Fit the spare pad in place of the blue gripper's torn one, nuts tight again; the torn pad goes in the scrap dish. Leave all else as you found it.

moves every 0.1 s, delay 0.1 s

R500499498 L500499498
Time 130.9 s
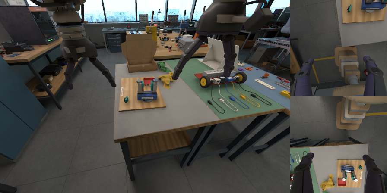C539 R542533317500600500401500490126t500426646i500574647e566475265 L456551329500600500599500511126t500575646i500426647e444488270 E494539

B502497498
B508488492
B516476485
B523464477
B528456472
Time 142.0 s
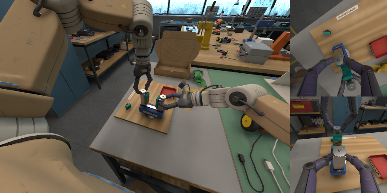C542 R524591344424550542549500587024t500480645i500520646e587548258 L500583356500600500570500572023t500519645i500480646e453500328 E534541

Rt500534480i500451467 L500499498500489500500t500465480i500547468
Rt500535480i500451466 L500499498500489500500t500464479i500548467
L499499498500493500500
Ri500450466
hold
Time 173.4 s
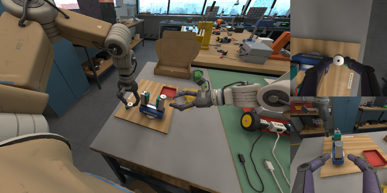C542 R536583337424550542549500587046t500468645i500531647e601544251 L482602345500600499407500536024t500520645i500480647e434512334 E534541

R500499498 L497522497501513500500e501517507
L499511498501506500500e502510504
Le503502501
hold
hold
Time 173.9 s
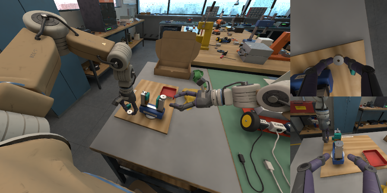C542 R536583338424550542549500587046t500468645i500531647e601545251 L481611345500600500415500553024t500520645i500480647e434516335 E534541

hold
L501508498e503510504
L501516498e502520507
L500516499e502518506
L500510499t500493498i500511497e502509503
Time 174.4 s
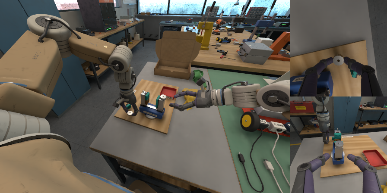C542 R536583338424550542549500587046t500468645i500531647e601545251 L481615345499600500415500552024t500520645i500480647e434522337 E534541

L500504498t500498499i500504499
L500500498t500501500i500499500
Lt500503500i500497500
Lt500505500i500495500
Lt500507500i500493499
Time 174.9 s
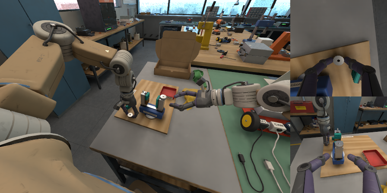C542 R536583338424550542549500587046t500468645i500531647e601545251 L481617345500600500415500552029t500523645i500477647e434522337 E534541

Li500495500
hold
hold
Lt500500501
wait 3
L500487499t500501500i500498500
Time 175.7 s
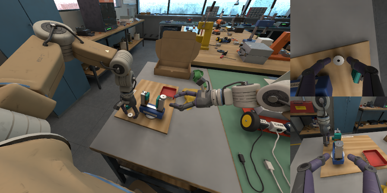C542 R536583338424550542549500587046t500468645i500531647e601545251 L481617345500600500415500552041t500529646i500472647e434522337 E534541

L501475499500503500500
L505462500500513499500
L508455501500524500500
L511449503500535500500e510468489
L514446503500542500500e514466487
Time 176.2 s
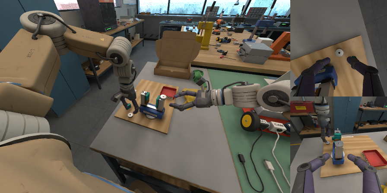C542 R536583338424550542549500587046t500468645i500531647e601545251 L484599346501600500435500576043t500530646i500470647e434512334 E534541

L515446503500543500500e517463483
L514449503500541501500e519465481
L511457503500535501500e518472483
L510467502500528500500
L515482504500523500500
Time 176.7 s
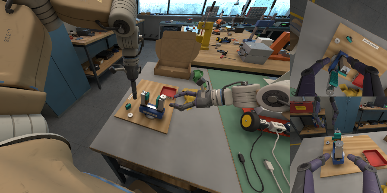C542 R536583338424550542549500587046t500468645i500531647e601545252 L490577348500600500492500600043t500530646i500470647e441496325 E534541

L521492506500522500500
L528498508500524500500
L530499509501525500500
L525503506501521500500
L515506503501513500500
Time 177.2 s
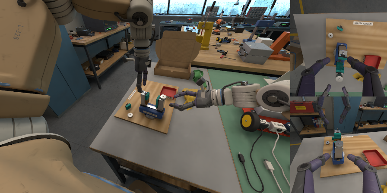C542 R536583338424550542549500587046t500468645i500531647e601545251 L503574353500600499536501593043t500530646i500470647e456495324 E534541

L505506500
L501502499
hold
hold
hold
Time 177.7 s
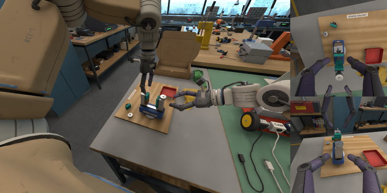C542 R536583338424550542549500587046t500468645i500531647e601545251 L505576353500600500540500592043t500530646i500470647e458496324 E534541

L500508498500501500500
L500518498
L500523499
L500521499
L499515498
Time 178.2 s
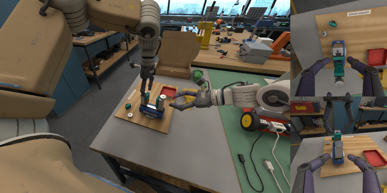C542 R536583338424550542549500587046t500468645i500531647e601545251 L505585353500600500541500591043t500530646i500470647e457500327 E534541

L499509498
L500504498
hold
hold
Lt500493500i500506500
Lt500487500i500512500
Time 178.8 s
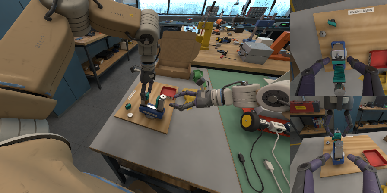C542 R536583338424550542549500587046t500468645i500531647e601545251 L505588353500600500541500591041t500529646i500471647e457502329 E534541

Lt500488500i500512500
Lt500497499i500505499
Lt500490496i500516494
Lt500482492i500527488
Lt500478490i500531485
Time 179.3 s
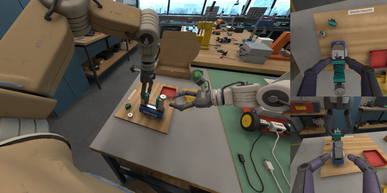C542 R536583338424550542549500587046t500468645i500531647e601545251 L505588353500600500541500591028t500522646i500477647e457502329 E534541

Lt500477490i500532485
Li500532486
hold
hold
L500486498
L500474498
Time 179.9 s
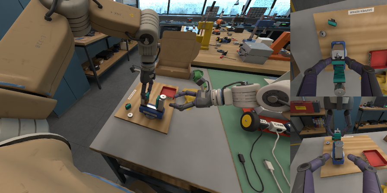C542 R536583338424550542549500587046t500468645i500531647e601545251 L505587353500600500541500591027t500521646i500478646e457501328 E534541

L500465499
L499466500
L495475508
L490488516
L487497524
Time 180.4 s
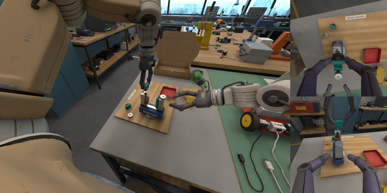C542 R536583338424550542549500587046t500468645i500531647e601545252 L502573358500600500541500591027t500521646i500478646e458495324 E534541

L485502526
L488513521
L491526516
L491540515
L490548516e497537522
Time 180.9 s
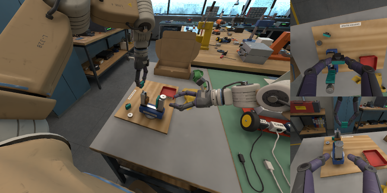C542 R536583338424550542549500587046t500468645i500531647e601545251 L497584369500600499541501591027t500521646i500478646e458503329 E534541

L490551517e498542522
L490550516e501542518
L493541511e503534512
L496529505
L499515501
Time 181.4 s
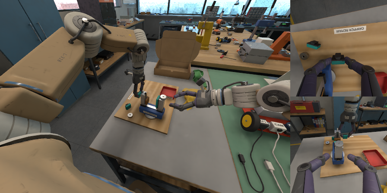C542 R536583337424550542549500587046t500468645i500531647e601545251 L493608376500600499541501591027t500521646i500478646e457520337 E534541

L500504499
hold
hold
hold
L500507498
L500515498e505515503
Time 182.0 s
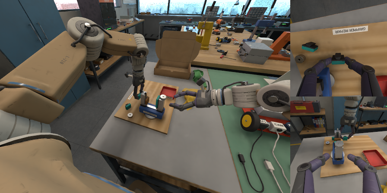C542 R536583337424550542549500587046t500468645i500531647e601545251 L493610376500600500541500591027t500521646i500478646e457522337 E534541

L499515498501499500500e505516503
L499510498t500483494i500525491e503512502
L499504497500500500500t500494499i500509498
L500500497t500501500i500499500
Lt500503500i500497500
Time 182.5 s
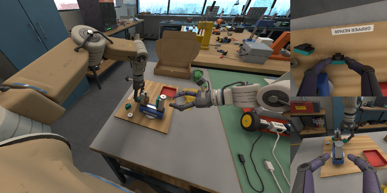C542 R536583337424550542549500587046t500468645i500531647e601544251 L493615376500600500541500591028t500522646i500477647e457526338 E534541

Lt500504499i500495499
Lt500507499i500493499
Li500495500
Lt500504500i500498500
hold
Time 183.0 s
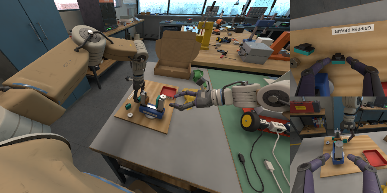C542 R536583337424550542549500587046t500468645i500531647e601545251 L493615376500600500541500591043t500530645i500470646e457526338 E534541

hold
L500488498
L500476497
L503461493
L504453489
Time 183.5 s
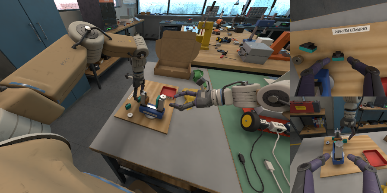C542 R536583337424550542549500587046t500468645i500531647e601545251 L493607375500600500541500591044t500531646i500470646e456521337 E534541

L506447486
L507446484e507467485
L507448483e510465482
L508450482e512466479
L510461478e510473481
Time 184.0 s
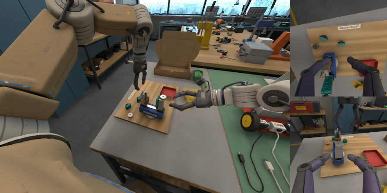C542 R536583337424550542549500587046t500468645i500531647e601545251 L497581369500600501541499591044t500531646i500470646e457503329 E534541

L513474473e506482486
L515488468e503490492
L516496467e502495496
L512503474e502500499
L507507484
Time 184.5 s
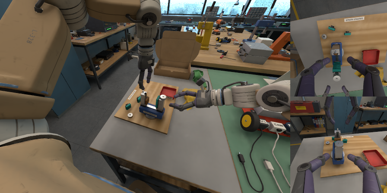C542 R536583338424550542549500587046t500468645i500531647e601545252 L504575355500600501541500591044t500531646i500470646e457497325 E534541

L503506493
L501502497
L500500498500500499500
L500499498
hold
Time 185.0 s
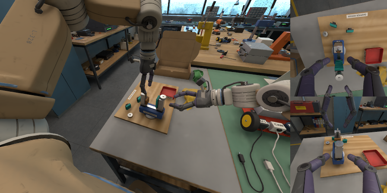C542 R536583338424550542549500587046t500468645i500531647e601545251 L505577353500600500541500591044t500531646i500470646e457498326 E534541

hold
L500508498
L500519498
L500528498
L500532498
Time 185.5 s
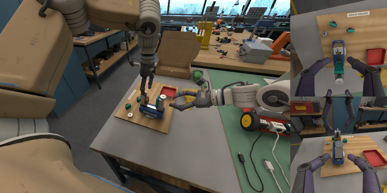C542 R536583338424550542549500587046t500468645i500531647e601545251 L505584353500600500541500591044t500531646i500470646e457502329 E534541

L500529498500500500500
L500522498
L500514498
L500509498
L500504498
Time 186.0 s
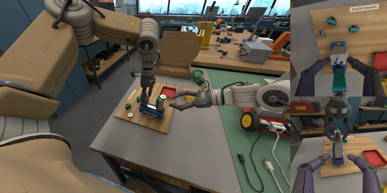C542 R536583338424550542549500587046t500468645i500531647e601545251 L505595353500600500541500591044t500531646i500470646e457508332 E534541

hold
hold
Lt500495500i500505500
Lt500489500i500511500
Lt500489500i500511500
Lt500496500i500504500
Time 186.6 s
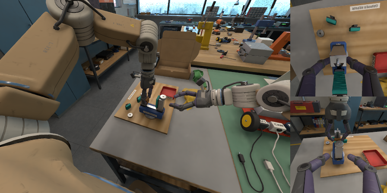C542 R536583338424550542549500587046t500468645i500531647e601545251 L505595353500600500541500591030t500523646i500476647e456508332 E534541

Lt500494497i500511496
Lt500486494i500523491
Lt500480491i500530486
Lt500481492
Lt500479492i500530487
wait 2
L500487498
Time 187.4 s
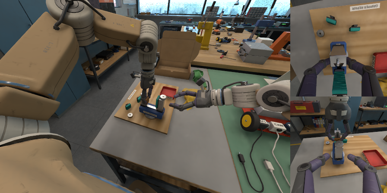C542 R536583338424550542549500587046t500468645i500531647e601545251 L505595353500600500541500591027t500521645i500478646e456508332 E534541

L500475498
L500462498
L500457498
L500460498
L501467500e510482485
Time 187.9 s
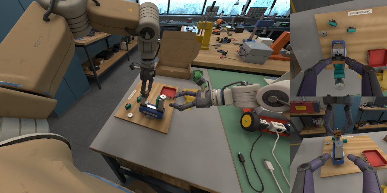C542 R536583338424550542549500587046t500468645i500531647e601545251 L505578353500600500541500591027t500521645i500478646e456499327 E534541

L506481505501497499500e512490490
L512493511503492498500e513500497
L519507519506486495500e515511505
L526515527508482493500
L530522531508478491500
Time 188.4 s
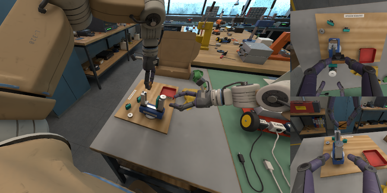C542 R536583338424550542549500587046t500468645i500531647e601545252 L511576360505600506527493596027t500521645i500478646e462500326 E534541

L532525533508477489500
L533527534508476487500
L534527535508476486500
L534528536508475485500
L533527534507477485500
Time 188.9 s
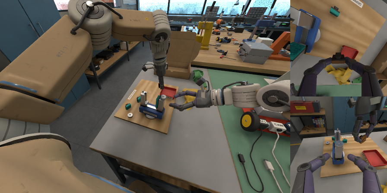C542 R536583338424550542549500587046t500468645i500531647e601545251 L528590379518596523483480597027t500521645i500478646e471515331 E534541

L530525531505479485500
L526523527504482486500
L518519519504487490500
L511516511503492494500
L505509504
